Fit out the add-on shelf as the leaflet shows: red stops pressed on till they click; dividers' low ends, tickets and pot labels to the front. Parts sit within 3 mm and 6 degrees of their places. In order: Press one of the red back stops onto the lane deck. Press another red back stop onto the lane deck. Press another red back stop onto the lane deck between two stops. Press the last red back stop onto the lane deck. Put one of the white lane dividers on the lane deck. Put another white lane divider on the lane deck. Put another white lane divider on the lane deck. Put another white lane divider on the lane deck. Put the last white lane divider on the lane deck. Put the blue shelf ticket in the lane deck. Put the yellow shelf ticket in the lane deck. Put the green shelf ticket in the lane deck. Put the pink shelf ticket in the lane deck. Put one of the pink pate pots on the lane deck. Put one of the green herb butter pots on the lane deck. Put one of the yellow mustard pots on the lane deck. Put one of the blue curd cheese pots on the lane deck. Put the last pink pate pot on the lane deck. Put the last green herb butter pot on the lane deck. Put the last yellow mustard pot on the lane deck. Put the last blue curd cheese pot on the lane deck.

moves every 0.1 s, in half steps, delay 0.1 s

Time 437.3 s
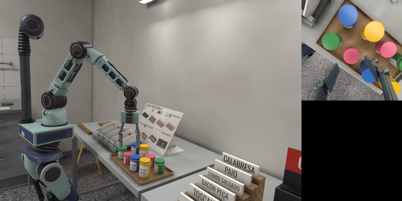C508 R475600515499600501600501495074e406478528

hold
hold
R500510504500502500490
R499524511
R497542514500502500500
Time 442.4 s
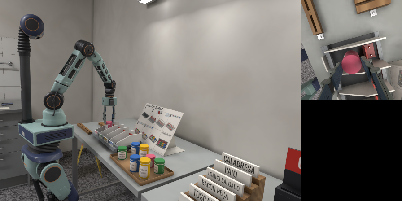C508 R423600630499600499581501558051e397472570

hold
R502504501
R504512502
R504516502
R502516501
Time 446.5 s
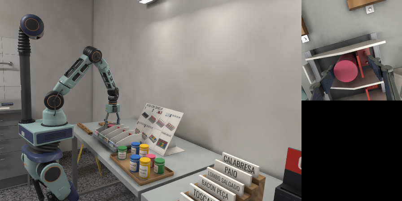C508 R428612634499600500581501558085e405479577

R500442500
R502422496
R510422472500498500500
R520440443500494500489
R530468421500492500500
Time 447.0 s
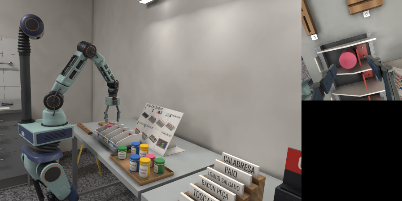C508 R430595630500600500581500559085e396471566

R533492409499492502500
R535502406499490502500
R535502406498490499500
R535500401498492499500
R536500404500492500500
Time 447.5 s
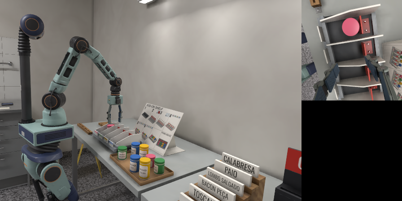C508 R439592604500600500575500566074e390467555

R536502404500490500500
R535502401498490499500
R533502405498492499500
R535502406498492499500e504502466
R536500404497490501500
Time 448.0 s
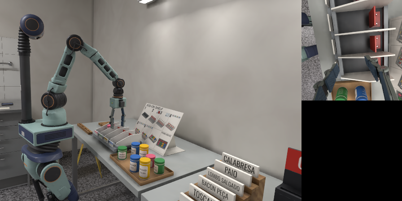C508 R449593578500600501569500572074e389466546

R534500403497490501500
R534502403498492499500
R536502404498492499500
R535500406500492500500
R533502405500492500500
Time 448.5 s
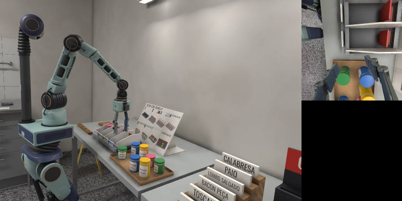C508 R459593552499600500563500578074e393469536

R532504408498492499500
R531508419498492499500
R519516449
R509522478498498499500
R503516495
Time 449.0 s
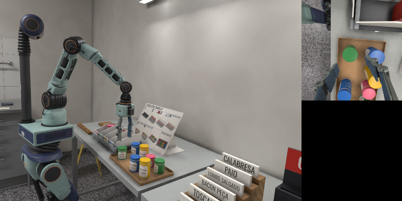C508 R466596532499600501558500582074e397473528

hold
hold
hold
R495510504500500500490
R490524506
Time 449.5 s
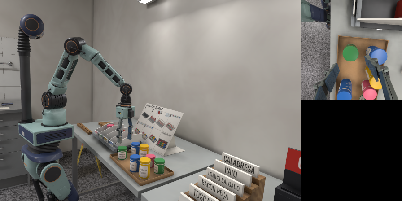C508 R466597531499600500557500582074e398473528

R486542509501498498500
R486552511
R489546508
R495530504
R499516502
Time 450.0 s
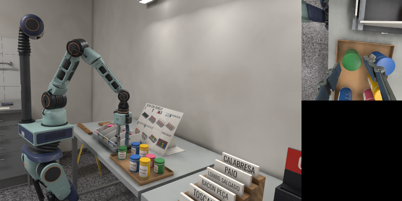C508 R463608534500600500557500582064e402476527

R500504500
hold
R500500500500500500486
hold
hold
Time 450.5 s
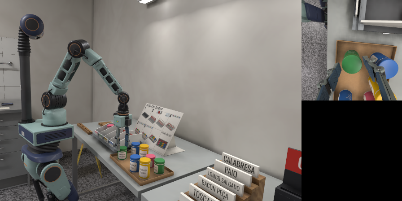C508 R463610534500600500557500582055e403476527

hold
hold
hold
R500484500
R499464502
R496436512500504500500
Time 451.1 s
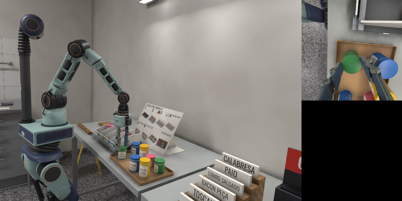C508 R463607534500600500557500582051e400474528

R491418527500512500500
R483422554500520500500
R476436577499528502500
R474454594499534502500
R471470600500536500500
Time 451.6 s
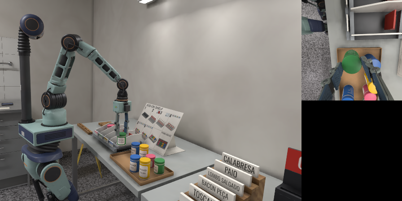C508 R459588548500600500571500571051e388466540

R468476601502536501500
R468474601502536501500
R471474600500538500500
R471474600500538500500
R470474602502538501500
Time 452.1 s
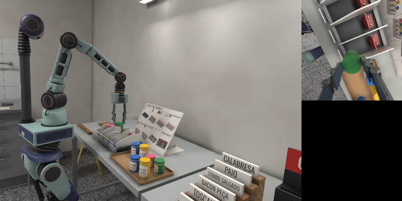C508 R450581575500600499591500542051e381463550

R468476601502536501500
R469480599502536501500
R469486599502536501500
R474504590502534501500e527508514
R477526578502530501500
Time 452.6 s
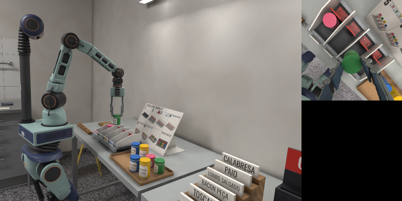C508 R441576603500600499600500509051e383464556

R483546559502522501500
R489560539503514499500
R493564521503508499500
R495562509500504500500
R498550504500502500500
